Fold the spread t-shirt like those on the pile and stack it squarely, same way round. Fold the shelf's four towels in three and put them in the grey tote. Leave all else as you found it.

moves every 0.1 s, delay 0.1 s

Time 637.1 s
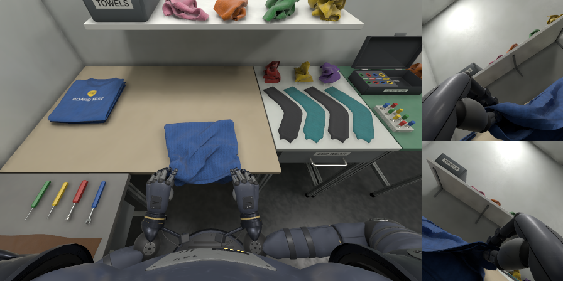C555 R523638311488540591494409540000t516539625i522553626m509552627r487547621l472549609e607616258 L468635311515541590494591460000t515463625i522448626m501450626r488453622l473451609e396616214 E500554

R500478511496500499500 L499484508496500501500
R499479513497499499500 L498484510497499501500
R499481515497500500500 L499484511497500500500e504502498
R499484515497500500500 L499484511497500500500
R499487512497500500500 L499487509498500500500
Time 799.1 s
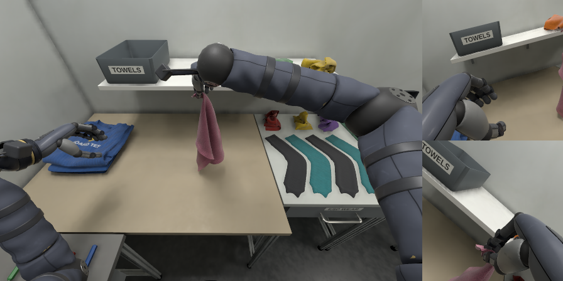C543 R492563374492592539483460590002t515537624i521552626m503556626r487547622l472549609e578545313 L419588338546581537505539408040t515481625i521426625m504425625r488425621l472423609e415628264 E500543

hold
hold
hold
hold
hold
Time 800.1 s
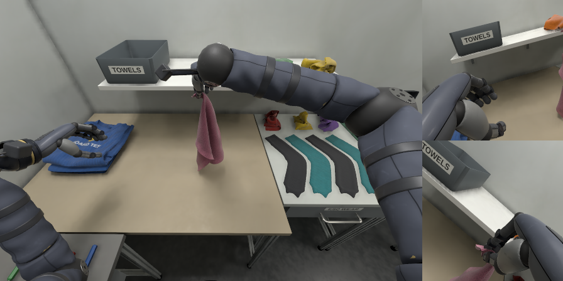C543 R492563374492592539483460590002t515537624i521552626m503556626r487547622l472549609e578545313 L419588338546581537505539408040t515481625i521426625m504425625r488425621l472423609e415628264 E500543

hold
hold
hold
hold
hold
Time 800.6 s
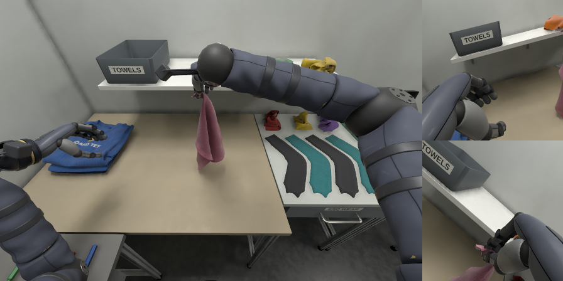C543 R492563374492592539483460590002t515537624i521552626m503556626r487547622l472549609e578545313 L419588338546581537505539408040t515481625i521426625m504425625r488425621l472423609e415628264 E500543

hold
hold
hold
hold
hold
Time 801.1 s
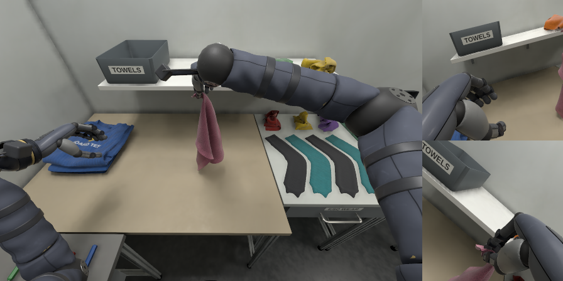C543 R492563374492592539483460590002t515537624i521552626m503556626r487547622l472549609e578545313 L419588338546581537505539408040t515481625i521426625m504425625r488425621l472423609e415628264 E500543

hold
hold
hold
hold
hold
hold
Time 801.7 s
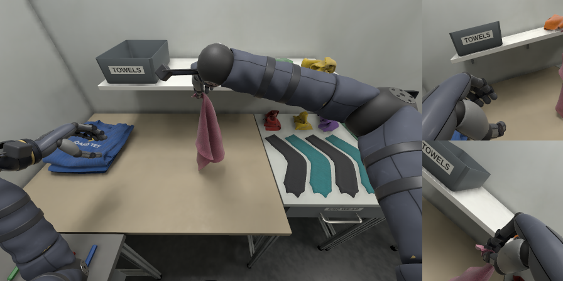C543 R492563374492592539483460590002t515537624i521552626m503556626r487547622l472549609e578545313 L419588338546581537505539408040t515481625i521426625m504425625r488425621l472423609e415628264 E500543

hold
hold
hold
hold
hold
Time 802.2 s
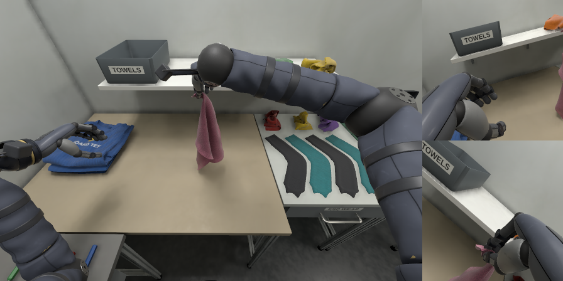C543 R492563374492592539483460590002t515537624i521552626m503556626r487547622l472549609e578545313 L419588338546581537505539408040t515481625i521426625m504425625r488425621l472423609e415628264 E500543

hold
hold
hold
hold
hold
hold
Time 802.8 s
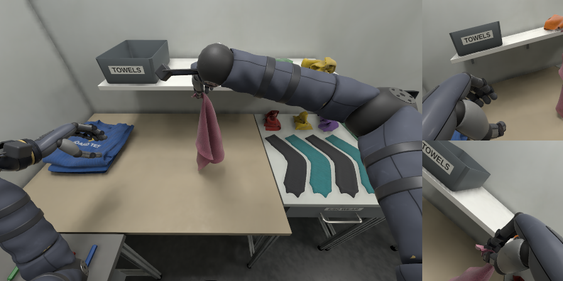C543 R492563374492592539483460590002t515537624i521552626m503556626r487547622l472549609e578545313 L419588338546581537505539408040t515481625i521426625m504425625r488425621l472423609e415628264 E500543

hold
hold
hold
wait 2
R501499500500498500500 L501501500500500499500
R502498499499495499500 L503503500
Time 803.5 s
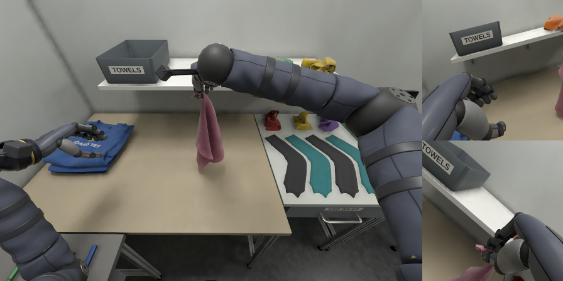C543 R492563374492592539483460590002t515537624i521552626m503556626r487547622l472549609e578545313 L419588338546581537505539408040t515481625i521426625m504425625r488425621l472423609e415628264 E500543

R503498498498491499500 L505506501499500498500
R504497498498487499500 L506508501498500497500
R505497498497484498500 L508510501498499495500
R505497498497483498500 L509512501498499495500
R505497498497482498500 L508512501499500495500
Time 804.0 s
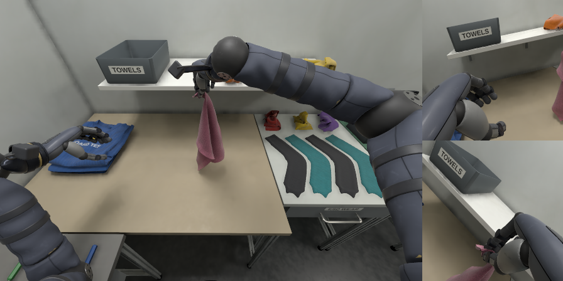C543 R493562373488593535468463587002t516537624i521552626m503556626r487547622l472549609e584546312 L421591338549580535506537407040t515481625i521426625m504425625r488425621l472423609e418630263 E500543

R505497497497482498500t504536482 L508512501499500495500
R505497497497482499500 L508512501498499495500
R506497497497482499500e509501496 L508512502498499496500e505505490
R506498497497482498500 L509512502498500496500e498504486
R505498497498482498500 L509511501498500495500e501504487
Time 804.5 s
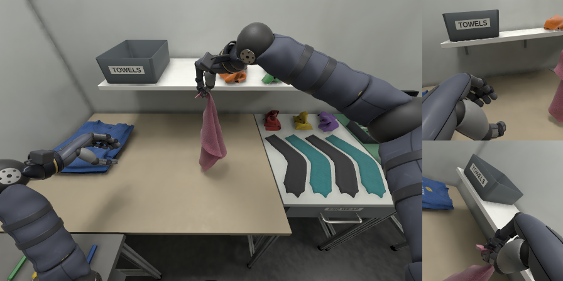C543 R496561371480595523437469572002t516537624i521552626m503555626r487547622l472549609e590547310 L426598339557575533511533406040t515481625i521426625m504425625r488425621l472423609e424633258 E500543

R504499497498482497500 L507511501498500494500e507504491
R505500497498482496500 L508512502498500494500e504503489
R506500496498482496500 L509512503498500494500e499503486
R506499495499482496500 L508512502498500494500e500503487
R505499495499482496500 L507512502498500494500e499502487
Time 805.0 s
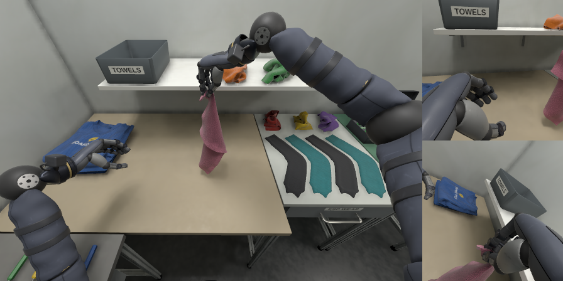C543 R499561369480597512416476548002t517537624i521552626m503555626r487547622l472549609e590549310 L431604340564570530514528405040t515481625i521426625m504425625r488425621l472423609e424635252 E500543

R505500495499482496500 L508512502498500494500e497502486
R505500495499482496500 L508511502498500493500e501502490
R505500495499482496500 L508511502498500493500e507503493
R505499495499482496500 L509511502499500494500e507503494
R505499496499482496500 L509511502499500494500e503502492
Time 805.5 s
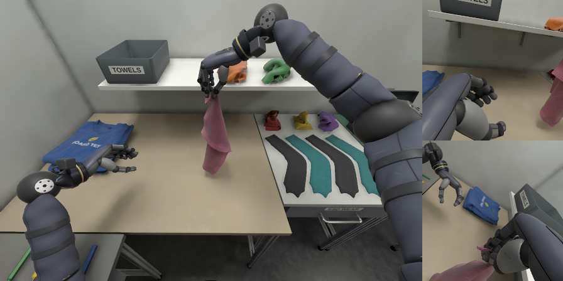C543 R502560366483598505404483521002t517537624i521552626m503554625r487547622l472549609e585550312 L435609341572564528517523404040t515481625i521426625m504425625r488425621l472423609e425636246 E500543

R504500495499482495500 L508511502498500494500e501501492
R503500495500482495500 L508511502498500494500e501500492
R503500496501482495500 L508511502499500495500e501501492
R504499496502483496500 L509510502499501495500e500501493
R503500496502483496500 L509510502499501495500e500500493
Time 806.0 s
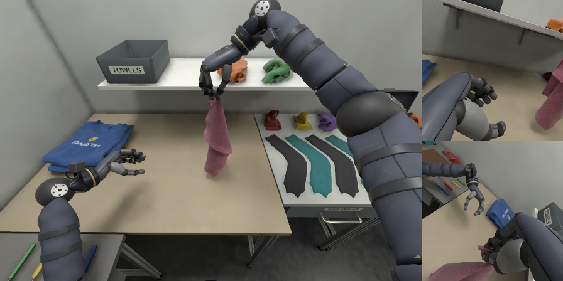C543 R504560363491600499402491484001t518537624i521552626m503554625r487547622l472549609e575547314 L441616342579556526519518403040t515481625i521426625m504425625r488425621l472423609e426637242 E500543

R503500496502482495500 L509510502499500495500e500500493
R502500496502482495500 L509510502499500494500e500501493
R502500496501483495500 L509509502499500494500e500500494
R502501497501485495500 L508508502499500495500e499500495
R502500497501486496500 L507508502499500496500e498500496
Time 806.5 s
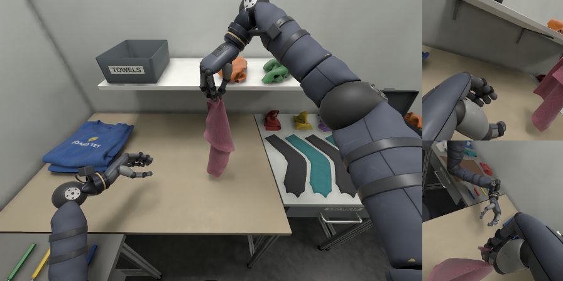C543 R506561361499600501412500453001t518537624i521552626m503553625r487547622l472549609e565543315 L446621343585548524520514403040t515481625i521426625m504425625r488425621l472423609e426637238 E500543

R502500498501489497500 L506506501499500497500e499500497
R501500499501493498500 L504503501e502500499
L502501500500500499500
hold
L500500500
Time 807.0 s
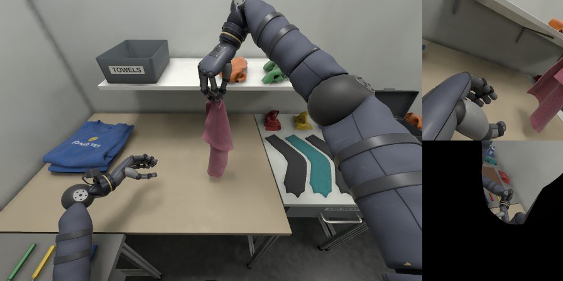C543 R507561360504600503421505439001t518537624i521552626m503553625r487547622l472549609e559540315 L449623344587544523520511403040t515481625i521426625m504425625r488425621l472423609e426637237 E500543

hold
hold
hold
hold
hold
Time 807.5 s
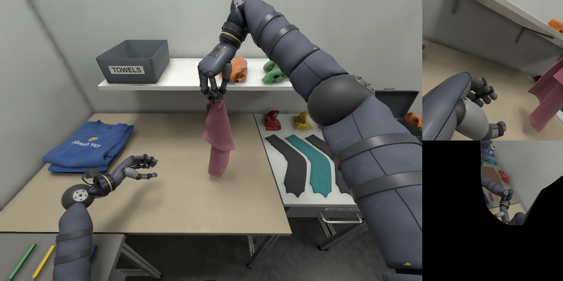C543 R507561360504600503421505439001t518537624i521552626m503553625r487547622l472549609e559540315 L449623344587544523520511403040t515481625i521426625m504425625r488425621l472423609e426637237 E500543

hold
hold
hold
hold
hold
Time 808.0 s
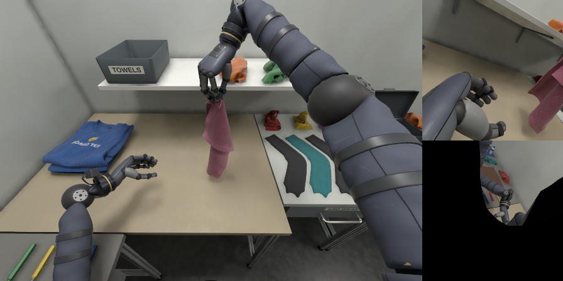C543 R507561360504600503421505439001t518537624i521552626m503553625r487547622l472549609e559540315 L449623344587544523520511403040t515481625i521426625m504425625r488425621l472423609e426637237 E500543

hold
hold
hold
hold
hold
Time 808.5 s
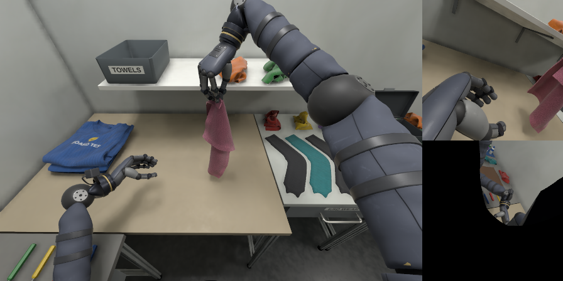C543 R507561360504600503421505439001t518537624i521552626m503553625r487547622l472549609e559540315 L449623344587544523520511403040t515481625i521426625m504425625r488425621l472423609e426637237 E500543

hold
hold
hold
hold
hold
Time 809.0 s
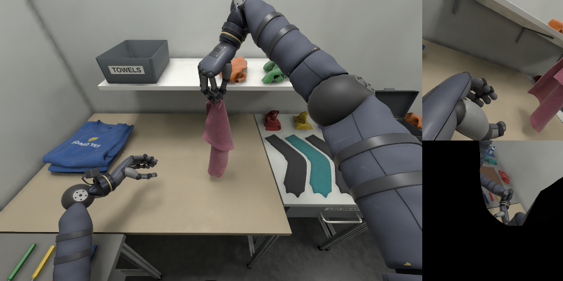C543 R507561360504600503421505439001t518537624i521552626m503553625r487547622l472549609e559540315 L449623344587544523520511403040t515481625i521426625m504425625r488425621l472423609e426637237 E500543

hold
hold
hold
hold
hold
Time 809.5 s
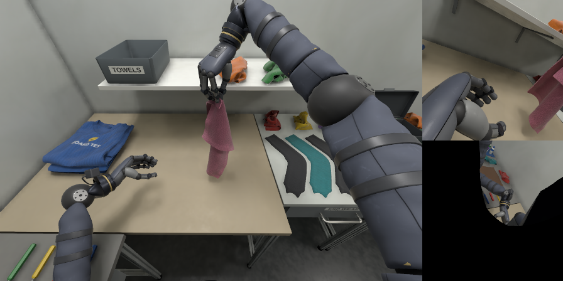C543 R507561360504600503421505439001t518537624i521552626m503553625r487547622l472549609e559540315 L449623344587544523520511403040t515481625i521426625m504425625r488425621l472423609e426637237 E500543

hold
hold
hold
hold
hold
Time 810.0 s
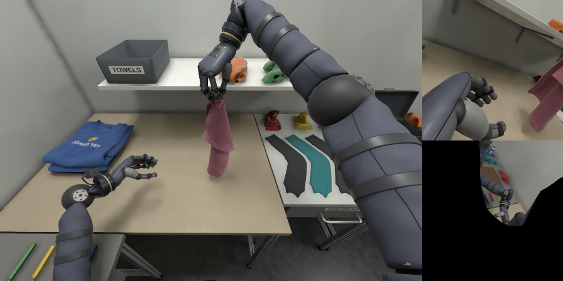C543 R507561360504600503421505439001t518537624i521552626m503553625r487547622l472549609e559540315 L449623344587544523520511403040t515481625i521426625m504425625r488425621l472423609e426637237 E500543

hold
hold
hold
hold
hold
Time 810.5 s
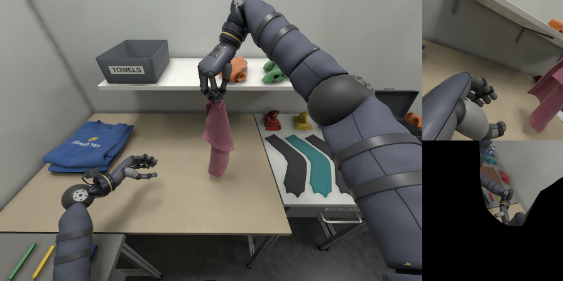C543 R507561360504600503421505439001t518537624i521552626m503553625r487547622l472549609e559540315 L449623344587544523520511403040t515481625i521426625m504425625r488425621l472423609e426637237 E500543

hold
hold
hold
hold
hold
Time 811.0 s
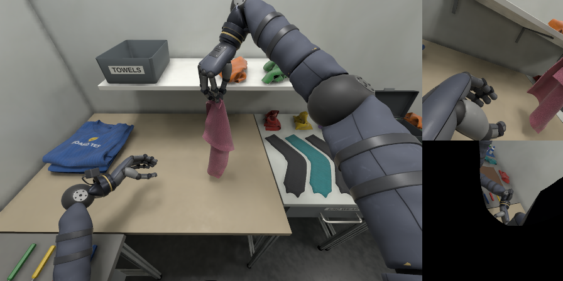C543 R507561360504600503421505439001t518537624i521552626m503553625r487547622l472549609e559540315 L449623344587544523520511403040t515481625i521426625m504425625r488425621l472423609e426637237 E500543

hold
hold
hold
hold
hold
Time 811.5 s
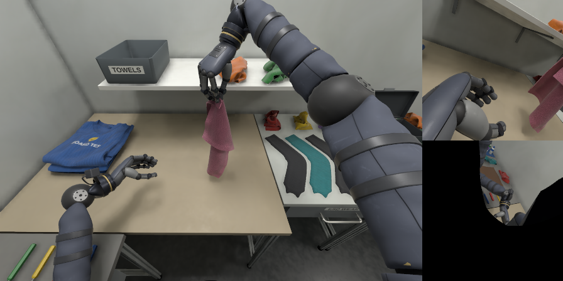C543 R507561360504600503421505439001t518537624i521552626m503553625r487547622l472549609e559540315 L449623344587544523520511403040t515481625i521426625m504425625r488425621l472423609e426637237 E500543

L500497503499502500500t500497500i500501500m500501500r500502500l500502500
L500494508499504500500t501491498i500504499m500503499
L502490514499507499500t500496500i500501500m500501500l500502500
R500500500 L504486519499510499500t501491498i500504499m500503499
L506483522498512499500t500504501i500499501m500500501
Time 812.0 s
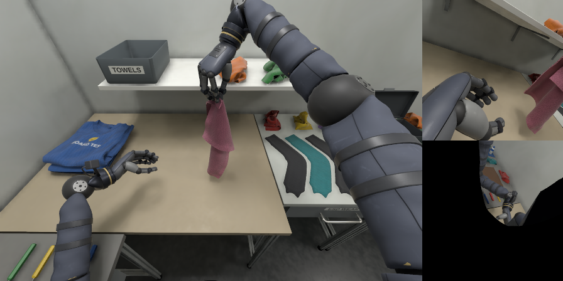C543 R507561360504600503421505439001t518537624i521552626m503553625r487547622l472549609e559540315 L449621347588543518515510402032t515475624i521429625m504427625r488427621l472425609e423636243 E500543

L508482524498514499500
L512482523498514499500t499506501
L514483522498514499500
L517484521498514498500
L518484520498514498500
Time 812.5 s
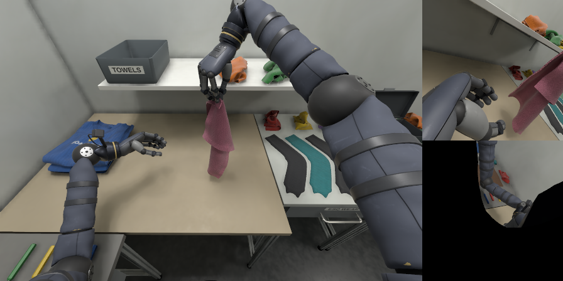C543 R507561360504600503421505439001t518537624i521552626m503553625r487547622l472549609e559540315 L455612358591542493489506401036t515479624i521427626m504427626r488427621l472425609e417628266 E500543

L520486518498513499500
L521487517498513499500
L523487516498514499500
L526488514498514499500
L531489513498514500500
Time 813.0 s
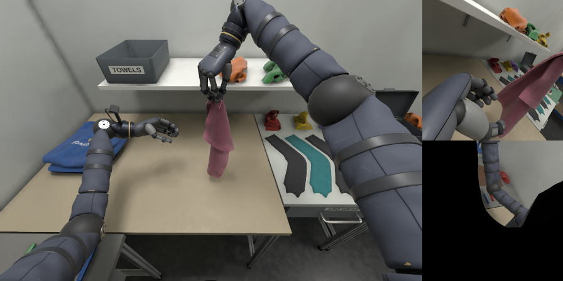C543 R507561360504600503421505439001t518537624i521552626m503553625r487547622l472549609e559540315 L466604367586538467463503407036t515479624i521427626m504427626r488427621l472425609e420617287 E500543

L536490512498513500500
L538491510499512500500e517474527
L536494507499511500500e515476522
L527496505499508500500
L518497503499505500500
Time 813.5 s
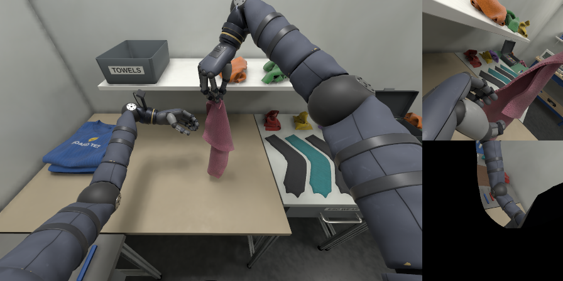C543 R507561360504600503421505439001t518537624i521552626m503553625r487547622l472549609e559540315 L484599372576536446442501419036t515479624i521427626m504427626r488427621l472425609e429603302 E500543

L508498502
hold
L500500500
hold
L501500499
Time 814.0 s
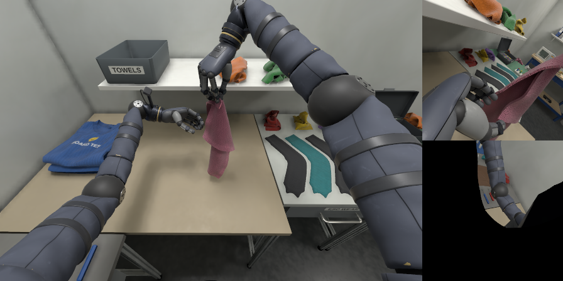C543 R507561360504600503421505439001t518537624i521552626m503553625r487547622l472549609e559540315 L489598373573536442438500421036t515479624i521427626m504427626r488427621l472425609e433600305 E500543

L503501497
L505503495
L509505492
L513507490
L515508489
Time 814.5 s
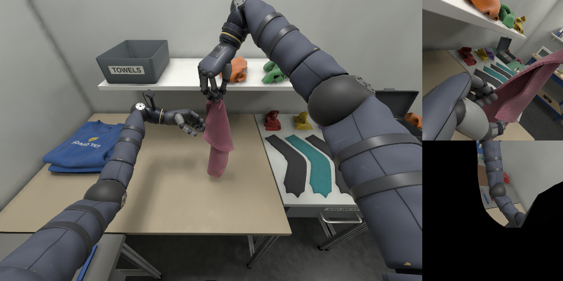C543 R507561360504600503421505439001t518537624i521552626m503553625r487547622l472549609e559540315 L491600371573536442438500421036t515479624i521427626m504427626r488427621l472425609e433602303 E500543

L514507489
L511505491
L507504494
L503502497
hold
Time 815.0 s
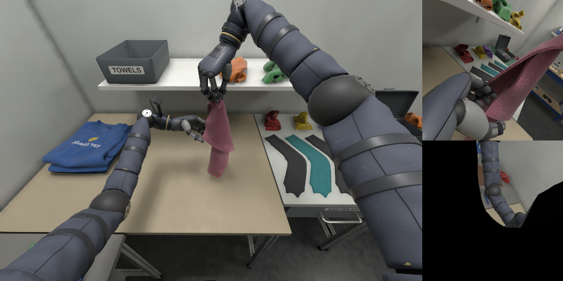C543 R507561360504600503421505439001t518537624i521552626m503553625r487547622l472549609e559540315 L497603366573536442438500421036t515479624i521427626m504427626r488427621l472425609e435608299 E500543

hold
hold
hold
hold
hold
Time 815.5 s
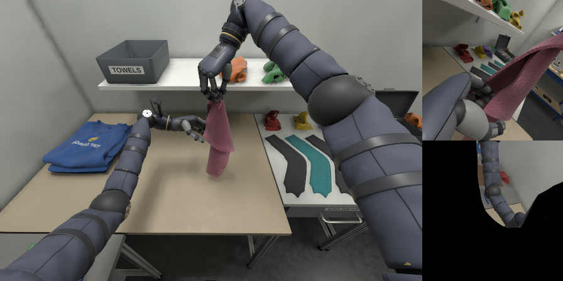C543 R507561360504600503421505439001t518537624i521552626m503553625r487547622l472549609e559540315 L497603366573536442438500421036t515479624i521427626m504427626r488427621l472425609e435609299 E500543

hold
hold
hold
hold
hold
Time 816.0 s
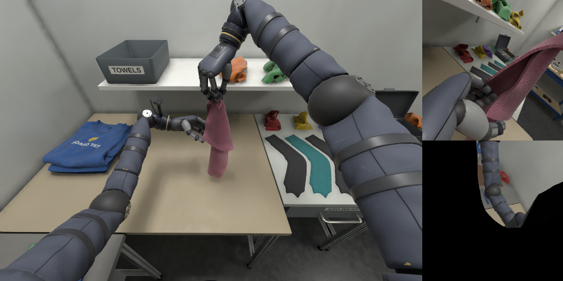C543 R507561360504600503421505439001t518537624i521552626m503553625r487547622l472549609e559540315 L497603366573536442438500421036t515479624i521427626m504427626r488427621l472425609e435608299 E500543

hold
Lt500497500i500503500m500504500r500502500l500503500
Lt500495500i500506500m500506500r500505500l500505500
Lt500495500m500506499l500505500
Lt500495500i500506500m500506499r500505500l500505500
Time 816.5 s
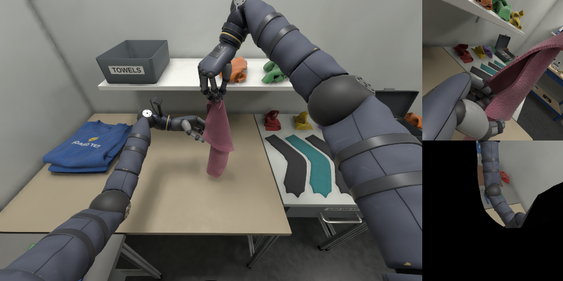C543 R507561360504600503421505439001t518537624i521552626m503553625r487547622l472549609e559540315 L497603366573536442438500421029t515476624i521431626m504432626r488430621l472428609e435608299 E500543

Lt500496500i500506500m500506500r500505500l500505500
Lt500496500i500506500m500505500r500505500l500505500
Lt500496500i500506500m500505500r500505500l500505500
Lt500496500i500506500m500506500r500505500l500505500
Lt500496500i500506500m500505500r500505500l500505500
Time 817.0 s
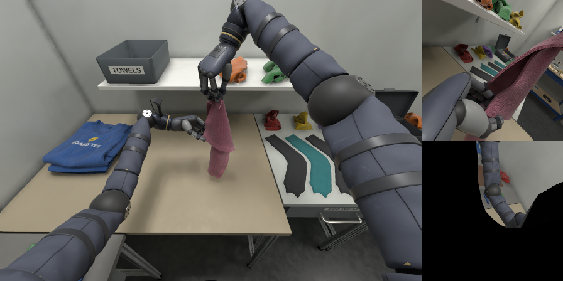C543 R507561360504600503421505439001t518537624i521552626m503553625r487547622l472549609e559540315 L497603366573536442438500421015t515470624i521440626m504440625r488437621l472436609e435608299 E500543

Lt500495500i500506500m500505500r500505500l500505500
Lt500495500i500507500m500506500r500505500l500505500
Lt500495500i500507499r500505500l501505500
Lt500495500i500507498m500506500r500505500l501505500
Lt500494499i500506498m500506499r500505500l500505500
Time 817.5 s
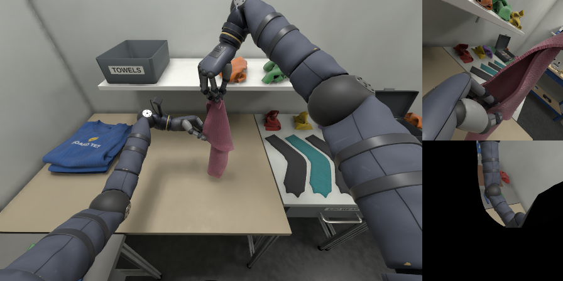C543 R507561360504600503421505439001t518537624i521552626m503553625r487547622l472549609e559540315 L497603366573536442438500421002t515464625i521447626m504447626r488444622l472443609e435608299 E500543

Lt500493499r500505500l500505500
Lt500493498m500502499r500506500l500505500
Lt502479492i498512495m501505497
Lt504467485i497519492m501509495
Lt505462481i497522490m501511494l500501500
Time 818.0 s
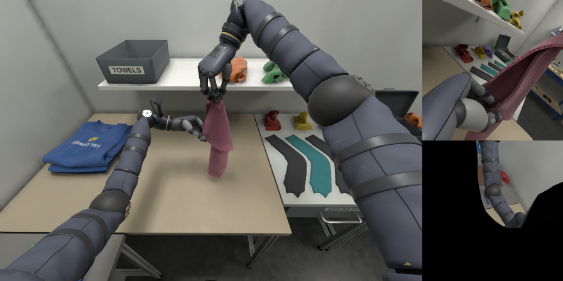C543 R507561360504600503421505439001t518537624i521552626m503553625r487547622l472549609e559540315 L497603366573536442438500421000t515463625i522449626m504450626r488452622l472450609e435608299 E500543

hold
hold
hold
hold
hold
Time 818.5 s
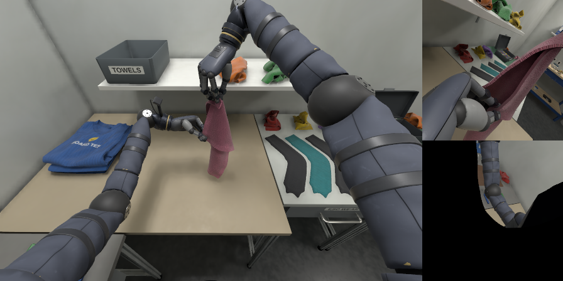C543 R507561360504600503421505439001t518537624i521552626m503553625r487547622l472549609e559540315 L497603366573536442438500421000t513460624i522450626m502452625r488453622l472451609e435608299 E500543

hold
hold
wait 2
R501499499500502500500 L499499499501500501500
R502499499499505501500 L498498499502499502500e491501498
R503498499498509502500e515499499 L497497498502497502500e486502496
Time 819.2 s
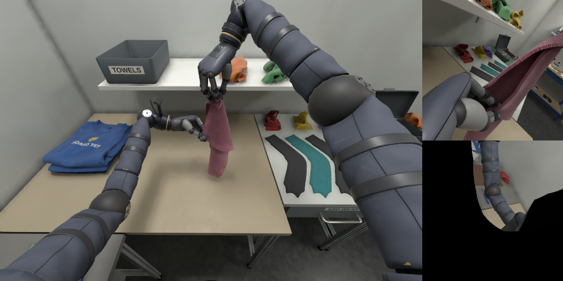C543 R507561360504600503421505439001t518537624i521552626m503553625r487547622l472549609e560540315 L497603366573536442438500421000t513460624i522450626m502452625r488453622l472451609e435608299 E500543

R504498499497513502500 L496495498503496503500
R506497498496516502500 L495494497504495504500
R506498498495518503500 L494493496504494504500
R506498498495519503500 L494493496504494504500
R506498498495518502500e526505495 L494493496504494504500
